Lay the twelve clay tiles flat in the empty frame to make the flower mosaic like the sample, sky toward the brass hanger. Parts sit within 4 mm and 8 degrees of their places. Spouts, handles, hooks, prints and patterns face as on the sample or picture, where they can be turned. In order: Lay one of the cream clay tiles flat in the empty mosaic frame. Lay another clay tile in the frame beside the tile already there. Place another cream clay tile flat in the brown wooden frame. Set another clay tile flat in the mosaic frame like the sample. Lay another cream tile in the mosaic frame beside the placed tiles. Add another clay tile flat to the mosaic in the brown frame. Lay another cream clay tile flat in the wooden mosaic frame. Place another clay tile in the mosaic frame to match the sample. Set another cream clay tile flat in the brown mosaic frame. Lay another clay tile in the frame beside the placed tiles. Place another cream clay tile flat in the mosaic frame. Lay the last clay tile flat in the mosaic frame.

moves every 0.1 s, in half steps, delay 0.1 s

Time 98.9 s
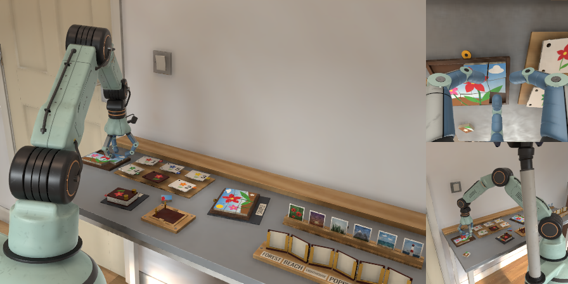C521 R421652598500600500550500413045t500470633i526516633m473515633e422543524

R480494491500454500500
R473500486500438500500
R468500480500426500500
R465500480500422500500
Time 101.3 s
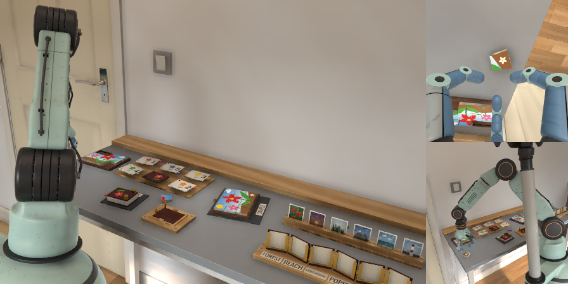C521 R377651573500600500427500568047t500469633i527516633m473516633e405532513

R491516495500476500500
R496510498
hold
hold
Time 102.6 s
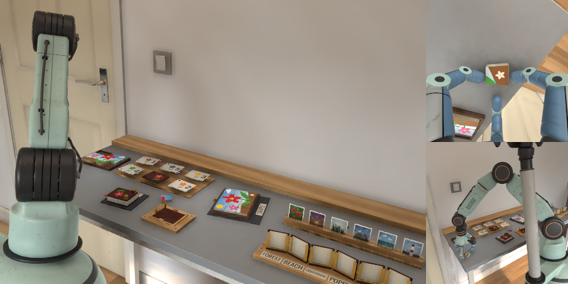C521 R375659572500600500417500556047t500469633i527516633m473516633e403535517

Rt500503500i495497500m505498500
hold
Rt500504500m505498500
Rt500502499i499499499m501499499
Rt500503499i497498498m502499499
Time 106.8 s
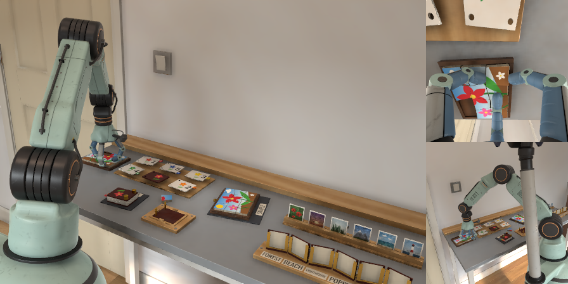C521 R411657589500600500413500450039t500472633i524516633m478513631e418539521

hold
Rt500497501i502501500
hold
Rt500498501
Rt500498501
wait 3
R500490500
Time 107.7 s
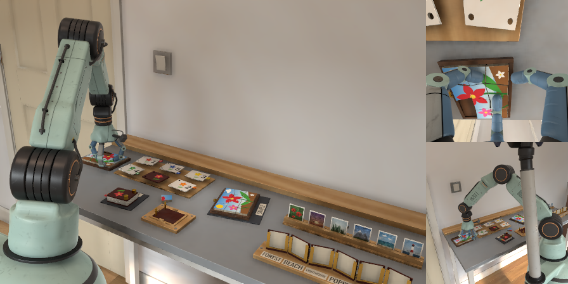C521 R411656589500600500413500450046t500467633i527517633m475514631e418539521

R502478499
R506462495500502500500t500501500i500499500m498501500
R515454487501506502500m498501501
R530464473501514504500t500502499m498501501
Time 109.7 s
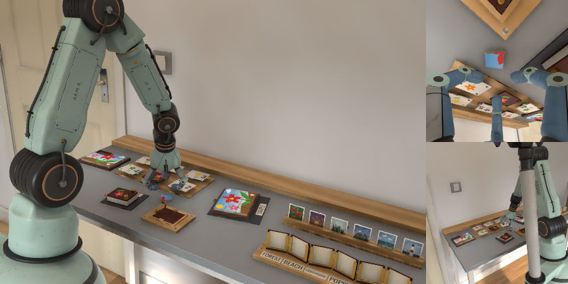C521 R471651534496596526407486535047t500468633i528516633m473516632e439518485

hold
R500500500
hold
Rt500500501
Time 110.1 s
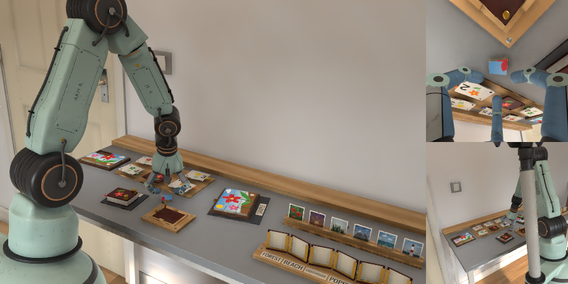C521 R472652533496597525408487536047t500468633i528516633m473516632e439519485

R498506501t500502500i497498499m503498499
R497514500i498499500m501499500
R497522500500498500500i497499499m502499499
R497524500i500500501m500500501
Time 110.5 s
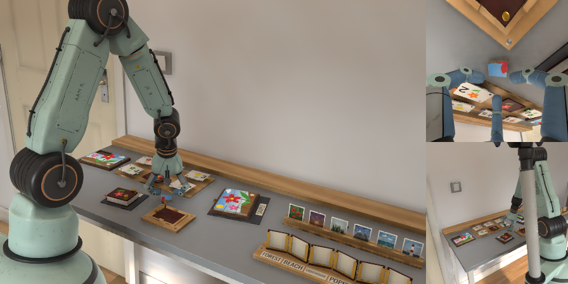C521 R471654533496597525408487536043t500470633i526515632m475515632e440519486

R500520500i498499499m502499499
R500510500i500500501m499500501
R500504500
hold
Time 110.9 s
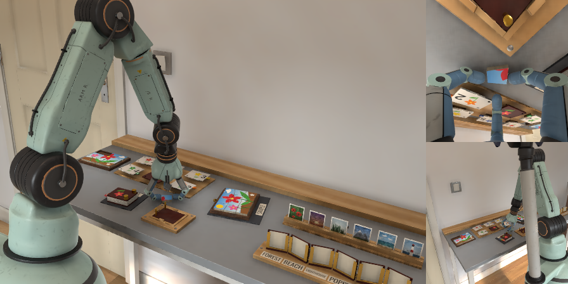C521 R471658533496597525407487535042t500470633i525515632m475514632e442521489

hold
Rt500506500i495497500m505498500
hold
Rt500505500i495497500m505498500
Rt500499500i499499499m501500500
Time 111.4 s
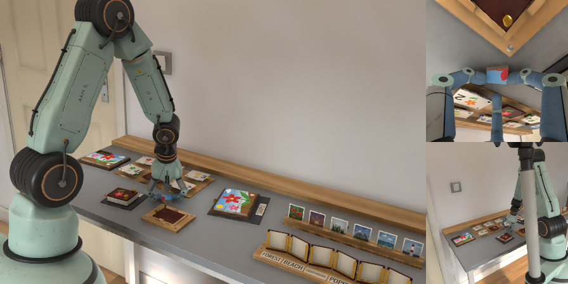C521 R471658533496597526407487535036t500474633i522513633m477513633e443521489

Rt500501498i497497497m502499498
hold
Rt500503499m502498499
Ri497497499m501499500
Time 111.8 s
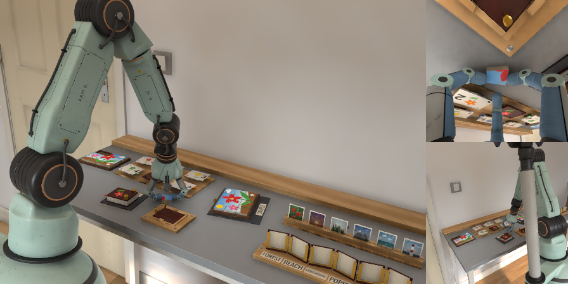C521 R471658533496597526407487535034t500473632i521513632m480512631e443521489

hold
Ri498496499
hold
R500498500
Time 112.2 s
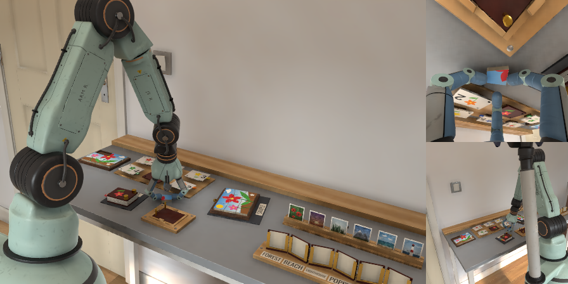C521 R471658533496597526407487535033t500474633i521514633m481511631e443521489

R500488500
R498474501
R494460508500496500500
R484454518500492500500
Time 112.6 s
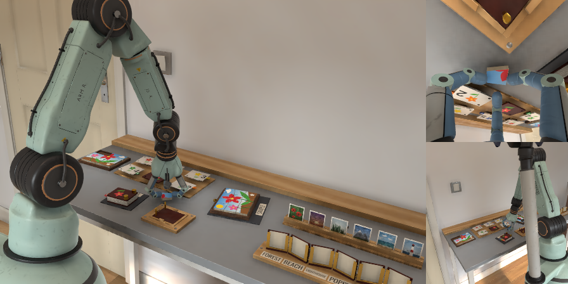C521 R471655533496597526407487535033t500474633i521513633m481511631e441520487

R468470537500486500500
R453486554500480500500
R439496574500474500500
R426500587501468502500
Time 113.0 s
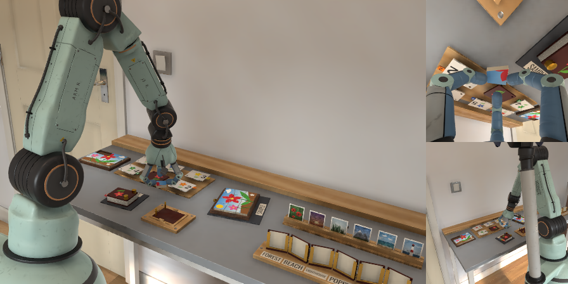C521 R463648543494597525404488524033t500474633i521513633m481511631e435518487

R420500594501464502500
R420500594501466502500
R420500594501466502500
R420500594501464502500
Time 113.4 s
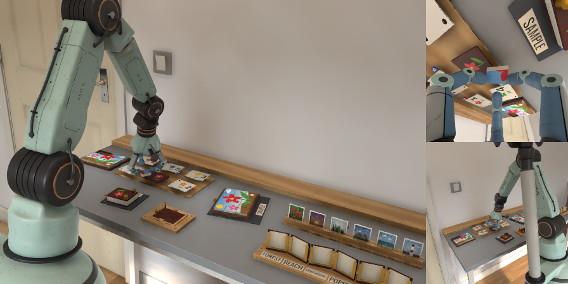C521 R446648563488597522401488498033t500474633i521513633m481511631e433523497

R420500594501464502500
R420500594501466502500
R418500596501464502500
R420500594501464502500
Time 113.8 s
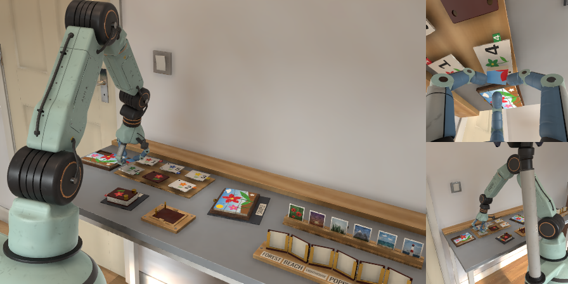C521 R430648581483597518404488476033t500474633i521513633m481511631e431528507

R420500594501466502500
R421502590501468502500
R431506580501470502500
R447512564501476502500
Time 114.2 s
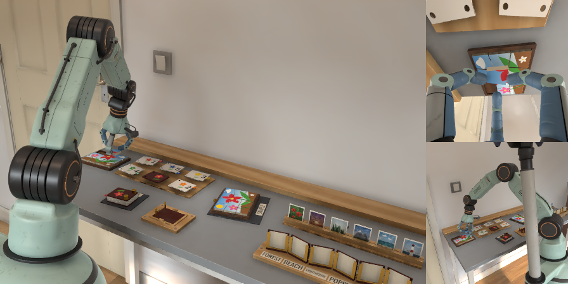C521 R411648603478597512415487449033t500474633i521513633m481511631e423542523

R463516546501484502500
R478516526503490500500
R489510512
R497504503501498502500
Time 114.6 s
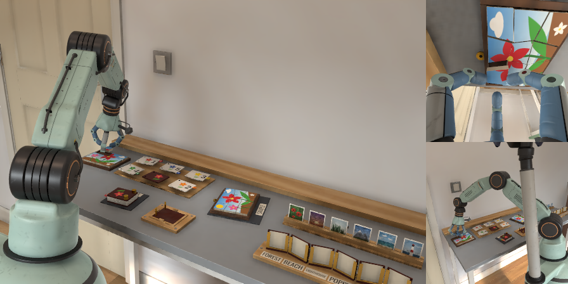C521 R404652611477597510421487440033t500474633i521513633m481511631e421549529

hold
hold
R503506500500502500500
R503512500
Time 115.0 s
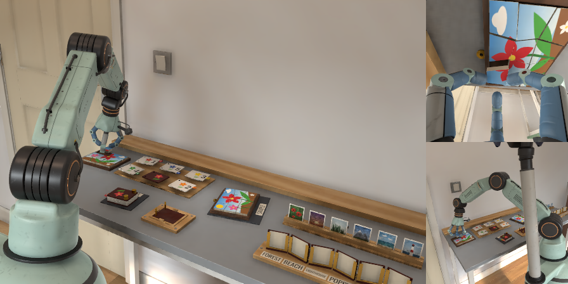C521 R404652612476597510421487439033t500474633i521513633m481511631e421549529

R502514499500502500500
R502510499
R502506496
R502504493
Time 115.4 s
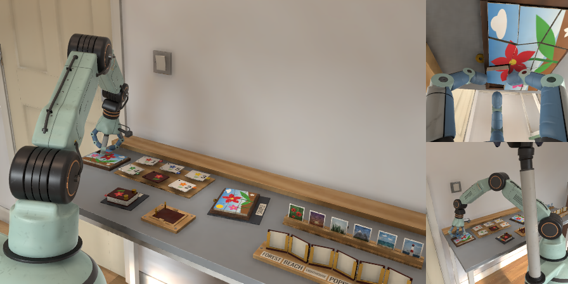C521 R404654611476597510421487441033t500474633i521513633m481511631e421550530

R502502493
R501500494
R500502497
R500506500
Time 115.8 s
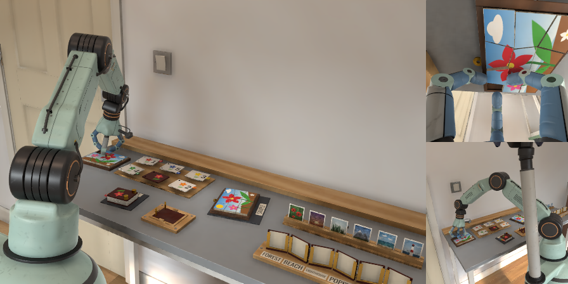C521 R404655610476597510421487441033t500474633i521513633m481511631e421549529

hold
hold
hold
Rt500501499i499498499
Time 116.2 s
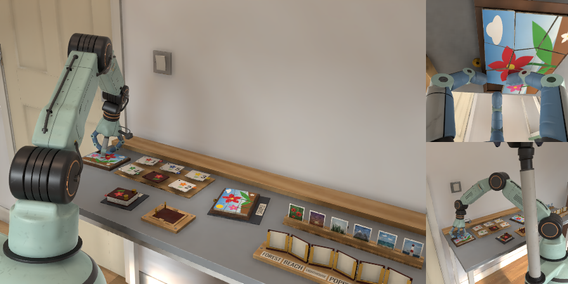C521 R404656610476597510421487441033t500474633i521513633m481511631e421550529

Rt500499500i499500500
Rt500498500i502501500m498501500
Rt500496500i504502500m496502500
hold
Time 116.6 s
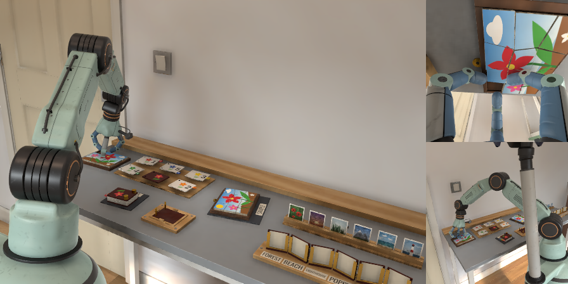C521 R404656610476597510421487441035t500472633i522514633m480512631e421550529

Ri503502500
Ri503502500
hold
Ri502501501
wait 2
R500488500
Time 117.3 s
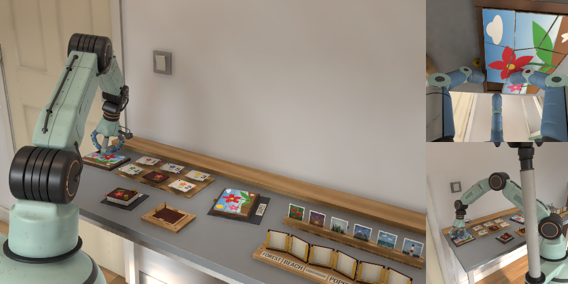C521 R404656610476597510421487441042t500469633i525516632m477513631e421550529

R500476500
R500470500i500499500m498501501
R500474500
R500484500t500501500m498501501
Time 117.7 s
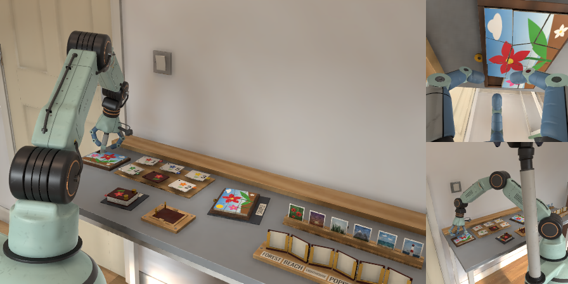C521 R404651610476597510421487441043t500469633i526516633m477513631e421548528

hold
hold
hold
B502497500
B508491500
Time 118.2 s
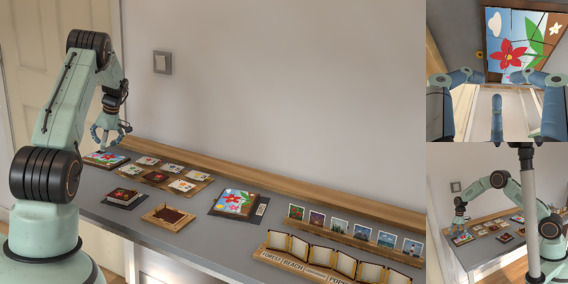C521 R404649610476597510421487441043t500470633i526516633m475514632e421547527

B516483500
B521477500
B523475500
B519478500
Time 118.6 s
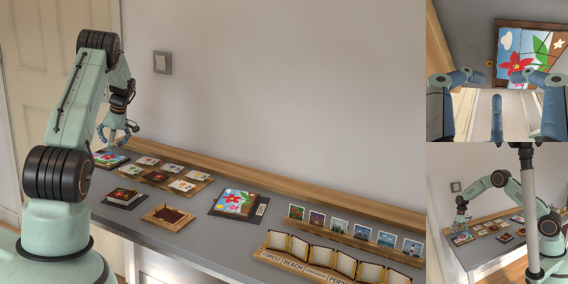C521 R415649613476597510421487441043t500470633i526516633m475514632e433547530

B512486500
hold
hold
hold
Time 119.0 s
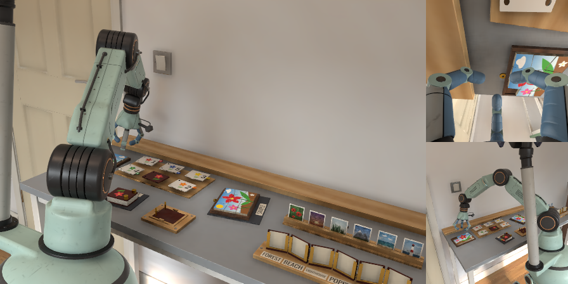C521 R422649614476597510421487441043t500470633i526516633m475514632e438547532

hold
hold
hold
hold
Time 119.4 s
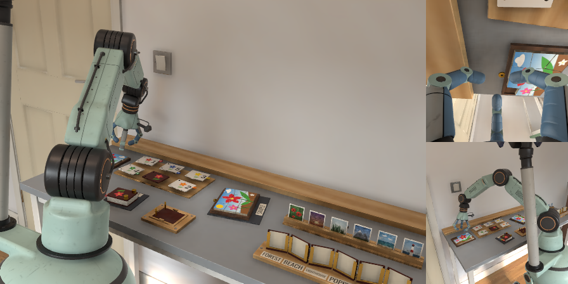C521 R421649614476597510421487441043t500470633i526516633m475514632e438547531

R511492494500502500500t500498500i501500500m498502501
R523486487500504500500
R541488474500508500500m498501500
R559496462500510500500
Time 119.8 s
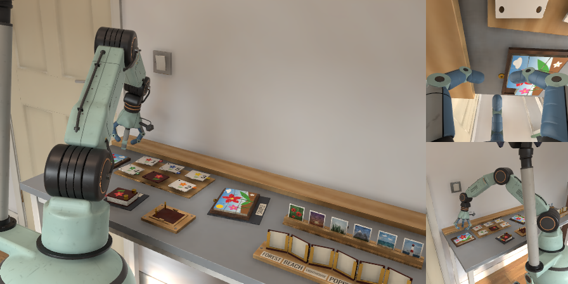C521 R426647611477597511419487443046t500469633i527516633m473516633e440543529

R582500448500514500500
R595500440500516500500
R602498435499518498500i500500499
R603500436497518497500
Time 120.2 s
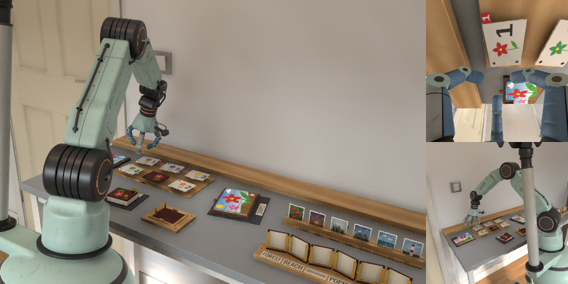C521 R442647601478596514414487451047t500468633i527516633m473516633e446538522

R604500435497518497500
R604500435496518495500
R603500436496518495500
R603500436495518494500
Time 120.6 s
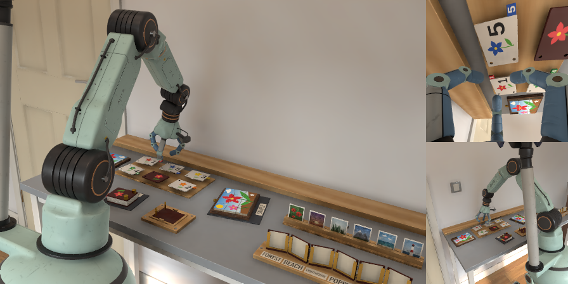C521 R468647585482597515407488466046t500469633i527515632m473516633e455531512

R602500435494516492500
R603500436492516494500
R603502436492518494500
R603500436492518494500
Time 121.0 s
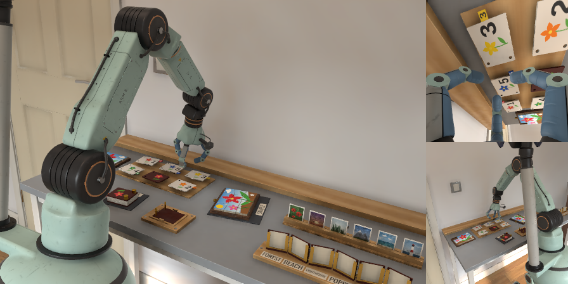C521 R491647570488598513403491478047t500468633i527516632m473516633e462530507

R601500438492518494500
R603500436492518494500
R601500438492518494500
R603500436492518494500
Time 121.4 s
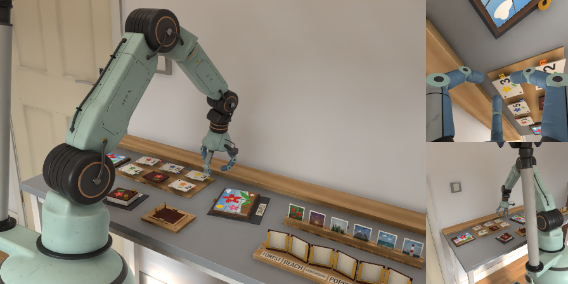C521 R513647557493599509400494492047t500468633i527516632m473516633e469531503

R604500435492518494500
R603500436492518494500
R604502438493518495500
R603502439493516495500
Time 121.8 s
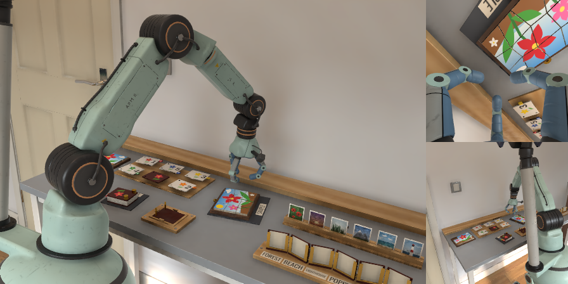C521 R533647544497600505400497504047t500468633i527516632m473516633e476533500

R603500436492518496500
R603500436495518497500
R603500436496518498500
R604500435497518500500
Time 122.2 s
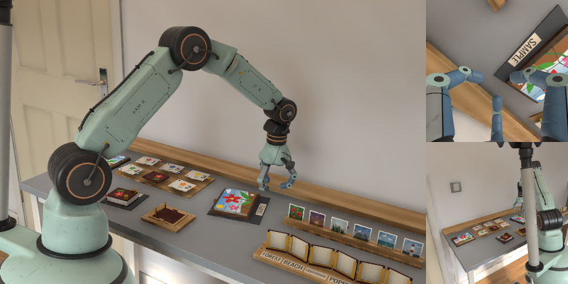C521 R558647528499600501402499519047t500468633i527516632m473516633e490541496

R604502435499518498500
R604502435500518497500
R601502438500518497500
R600504439499516498500
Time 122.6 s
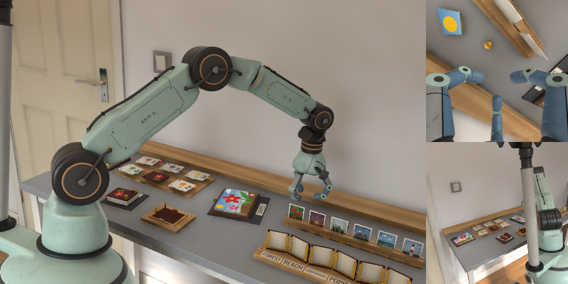C521 R578647516500600500405499531047t500468633i527516632m473516633e500549492

R588516446499514498500
R571526457500512500500
R548526471502508499500
R529520482500506497500
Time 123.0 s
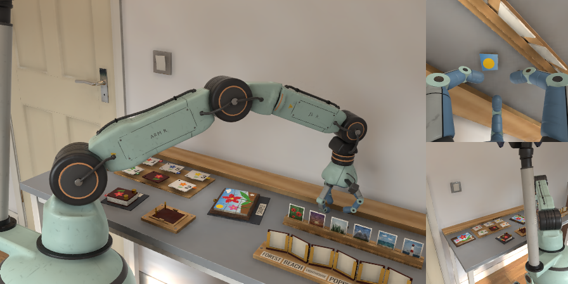C521 R596652504499600500409499541047t500468633i527516632m473516633e514569484

R513510494
R504504499
hold
hold
R498506501500496500500
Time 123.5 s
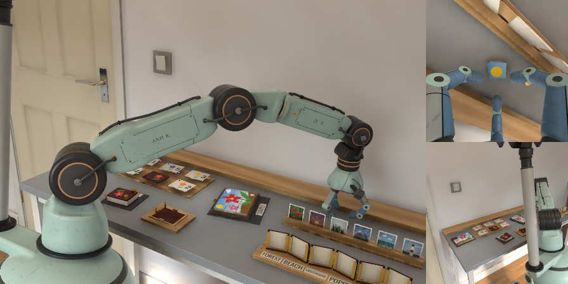C521 R598653503500600500409500542047t500468633i527516632m473516633e515571484

R498512501500492500500t500501500i497498499m503498499
R498520501t500502500i499499500m502499500
R498526501500496500500i498499499m503499499
R498520501i500500501m500500501
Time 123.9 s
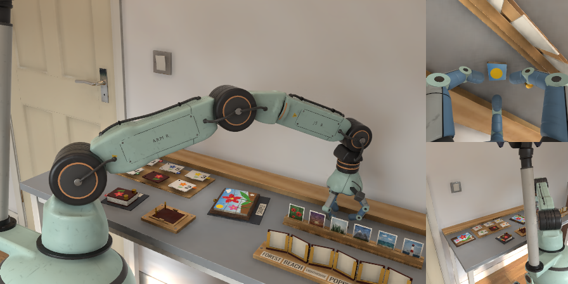C521 R598656503500600500408500539043t500469633i526515632m475515632e515571484

R500512500t500502499i497499499m503499499
Rt500501500i500500501m499500501
Rt500499500m499500500
Rt500505501i497498501m504498501
